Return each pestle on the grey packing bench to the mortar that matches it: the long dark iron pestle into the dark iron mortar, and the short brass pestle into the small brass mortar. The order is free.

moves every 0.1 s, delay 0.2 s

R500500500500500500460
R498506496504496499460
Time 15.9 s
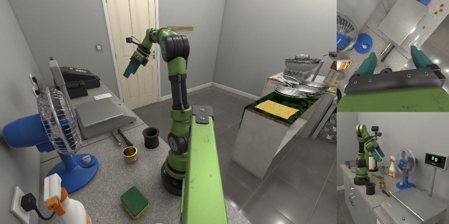C530 R448555443441581499509509599094e505514370

R495515490511489498460
R492524485517482496500
R490531482521476494460
R491536482523473493465
R492537484523472493500
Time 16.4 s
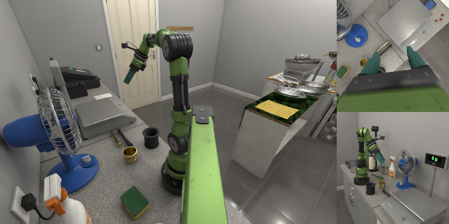C530 R445563438444583503490490599067e507514366

R493537485523472492500
R493537485523471491500
R493537486522471490500
R493538487521471490500
R494538487520471489500
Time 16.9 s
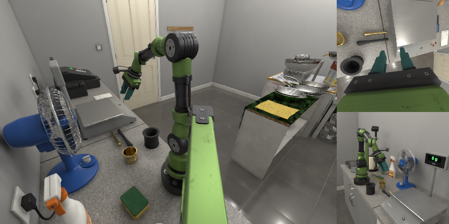C530 R441583430453588513439458567039e509513360

R494538487519471488500
R494538488519471488500
R494538489518470487500
R494538489517470486500
R495538490517470486500
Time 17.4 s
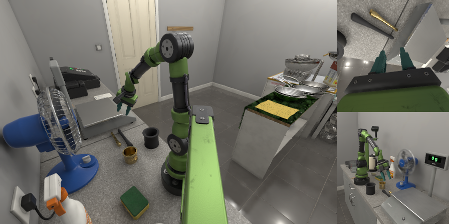C530 R438603423463590523408461508039e506513361

R496536491516472486500
R496534493514474486500
R496529495511478488500
R498522498508483491500
R499513500505490495500
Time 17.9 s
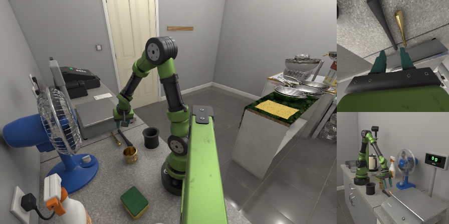C530 R435623418473591532413491452039e495515366

R500505500502496498500
hold
R500500500
hold
R500506501
R499515502
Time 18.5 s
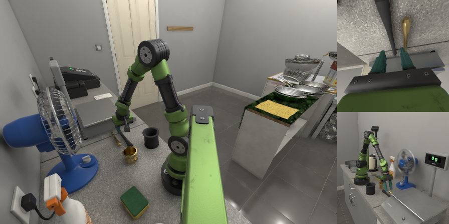C530 R434628418475591534420500440039e489517367

R498523503
R498527504
R498525503
R498519502
R499511501
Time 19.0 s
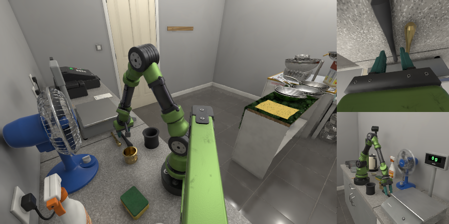C530 R434638420475591534419500441039e481521369

R499505501
R500501500
hold
R500500500500500500461
hold
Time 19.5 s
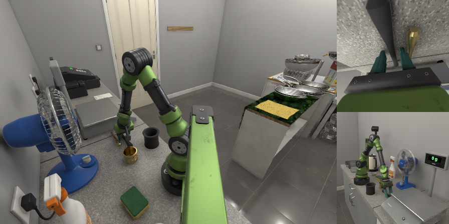C530 R433642420475591534420500441039e476524371

hold
hold
hold
hold
hold
R501491500
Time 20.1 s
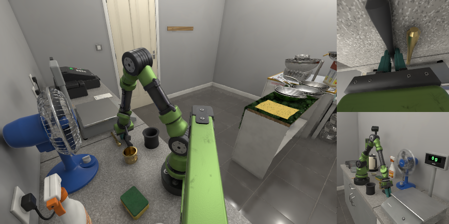C530 R433642420475591534420500441016e476524371

R502477500500501499500
R508463498499504498500
R518453496497509496500
R528453494495515493500
R534459492494521491500
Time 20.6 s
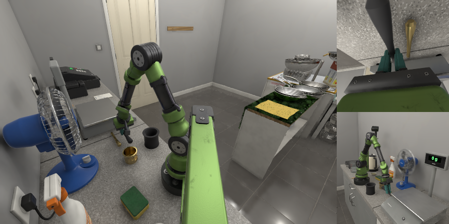C530 R436632419478592534417501444015e484520369

R537466492495525489500
R537472492496528487500
R535477493498529486500
R532480493501530486500
R530482494503529485500
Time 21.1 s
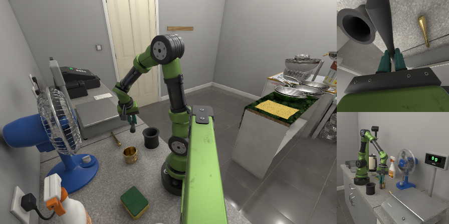C530 R454613415510595528403515483015e500514361

R528484494505529485500
R527486494507528484500
R525487494509527484500
R524488495511526483500e484505508
R522488495513525483500
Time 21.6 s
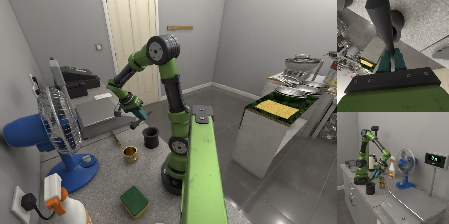C530 R470604412548585521415539535015e497514361

R521488495515523483500
R520489495516522482500
R519490496518520482500
R517490496519518482500
R515491496520516481500
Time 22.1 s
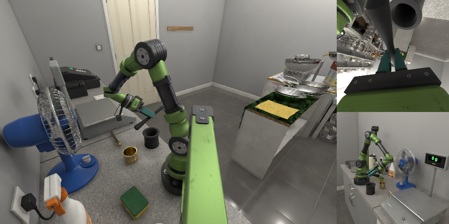C530 R483598409582556512459543580015e485518365

R514492496521514481500
R512493496522512481500
R511494497521510482500
R508496498518507484500
R505498499515504487500
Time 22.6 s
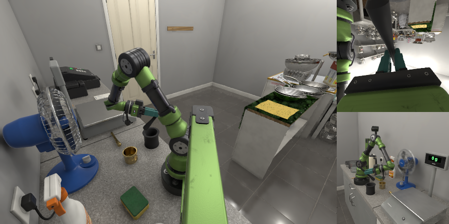C530 R490594407598521504493514599015e472526366

R502499499510502492500
hold
hold
R499501500
R498510500
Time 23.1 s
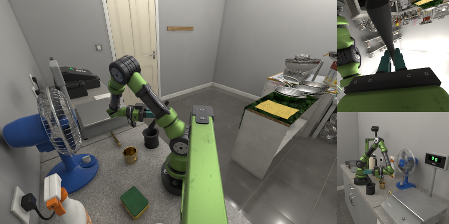C530 R491594406600508502498500600015e466530367

R497521500
R495531500500500499500
R494535500
R495532500
R496526500e489517512
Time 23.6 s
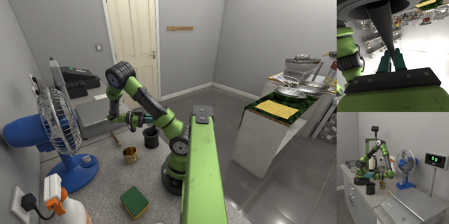C530 R489604407600507502498500600015e461535370

R497520499
R498514499
R499507500
hold
hold
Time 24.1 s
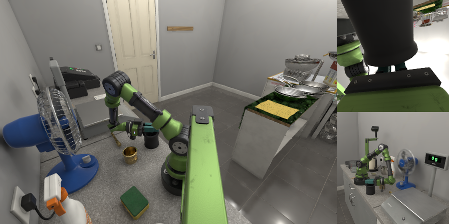C530 R488616406600507502498500600015e455544375

hold
R500500500500500500524
hold
hold
hold
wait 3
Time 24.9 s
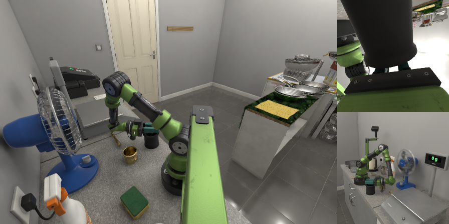C530 R488616406600507502498500600039e454544375

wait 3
R486499500
R471497499499500501500
R465495500491498507500
R465494501483495514500
R468496502479493518500
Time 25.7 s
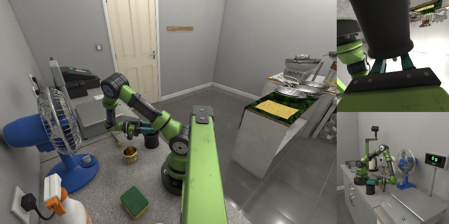C530 R482616406600508502498500600039e453546373

R472499503478490519500
R474502504478488519500
R474503505479487519500
R475503505480485518500e519485506
R476503504481483518500
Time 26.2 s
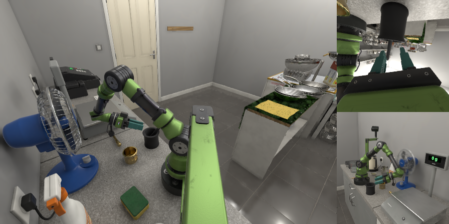C530 R465614408591540508477533592039e459537372

R476504504483481517500
R476505505484479517500
R476505505485478517500
R476505505487477517500
R476505505489476516500
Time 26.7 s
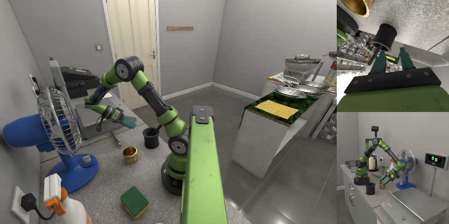C530 R452616410569571516438547563039e469530374

R476505504490475515500
R477506504492474515500
R477506505494473515500
R477506505497472514500
R477506505499472514500
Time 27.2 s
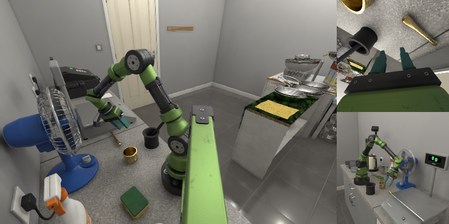C530 R439619413536591523407532517039e478524374

R478507505501472514500
R479508505502472513500
R481509505504474512500
R483509505505477511500
R488509503505482509500
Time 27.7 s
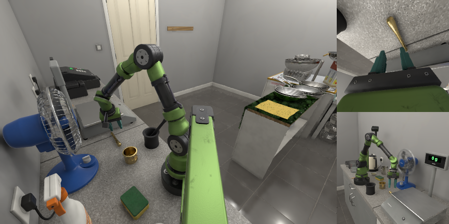C530 R427623415498595531406508466039e485521374

R493508502504487506500
R496505501503493503500
hold
hold
hold
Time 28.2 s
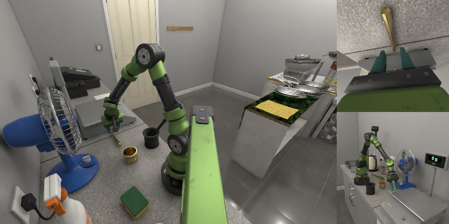C530 R421627417475591534420500441039e486520374

R499510501e496504506
R498520502
R498526503
R498527503
R498523503
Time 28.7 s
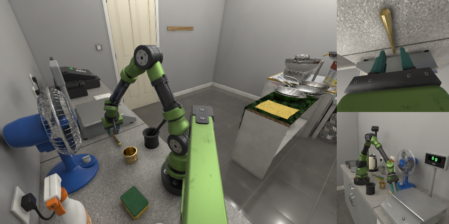C530 R421632418475591534420500441039e483522376

R498517502
R499509501
hold
hold
hold
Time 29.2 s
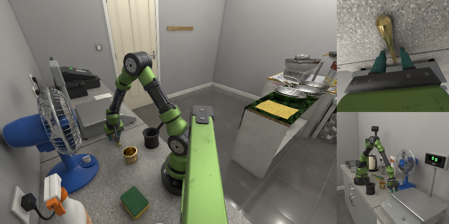C530 R420642419475591534420500440039e475527377

R500500500500500500461
hold
hold
hold
hold
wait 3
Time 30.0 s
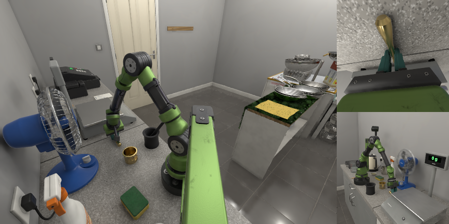C530 R420642419475591534420500441013e475527377

R501492499
R502479499
R508467494502503499500
R519459485504508498500
R529459477508513497500
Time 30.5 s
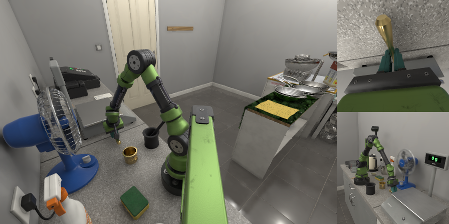C530 R421636418475590535419501441013e478525377

R537464473511518496500
R540470472515521497500
R539475474518524498500
R535480478521524499500
R531483480522523500500
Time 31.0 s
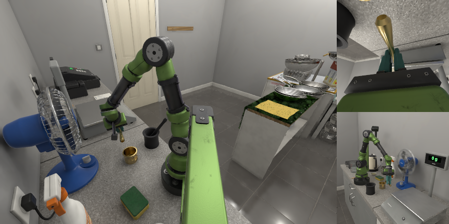C530 R438617405493582557406514468013e494515360

R528485482523522502500
R525487484525520504500
R521490486525517504500e468511494
R518493488524515505500
R514496492521512505500
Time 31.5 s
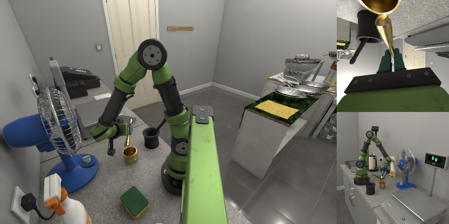C530 R453609395519552583402514514013e490516353

R508499495517508504500
R504501498511505502500
R502501499
hold
hold
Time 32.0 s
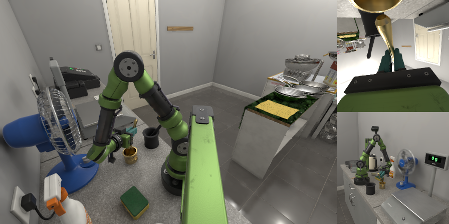C530 R459608392531527591405500532013e474523350

R499511498
R498522495
R498527493
R498527493
R498522495
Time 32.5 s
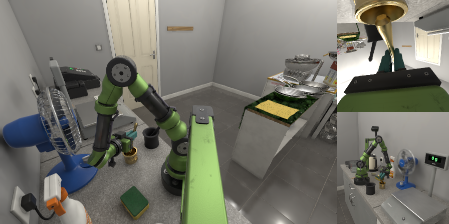C530 R458614391531527591405500532013e469526349

R499516496
R500508498
R500503499
hold
hold
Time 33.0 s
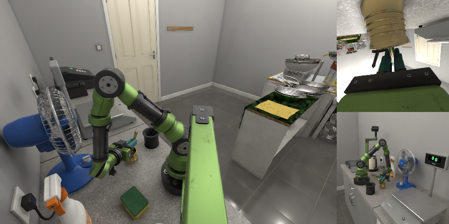C530 R458623389531527591405500532013e460533348

R500500500500500500540
R500500500500500500540
R500500500500500500540
R500500500500500500537
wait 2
R499499498
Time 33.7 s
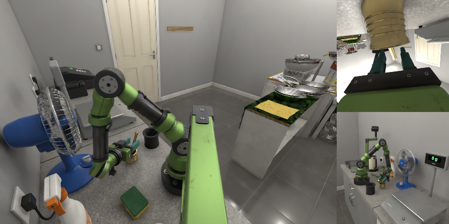C530 R458623389531527591405500532048e460533348

R495495486
R491489474
R492473475
R495458484
R499452496
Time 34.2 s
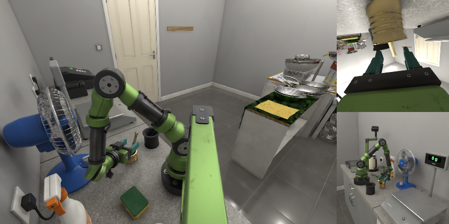C530 R456621383531527591405500532057e462532345

R501455504
R502465506
R502475504
R501487502
hold
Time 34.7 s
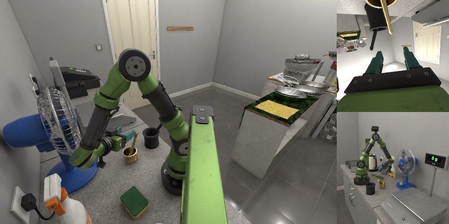C530 R455599380531528591405500532057e480520345

hold
hold
hold
hold
hold
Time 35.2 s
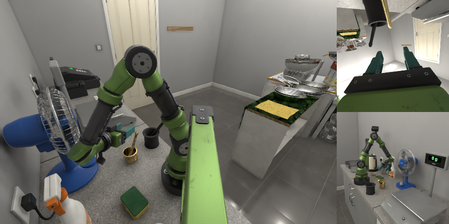C530 R455596381531527591405500532057e482519345

hold
hold
hold
hold
hold
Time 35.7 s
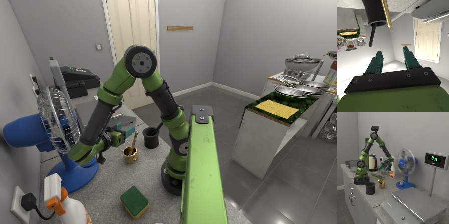C530 R455596381531527591405500532057e482519345

done
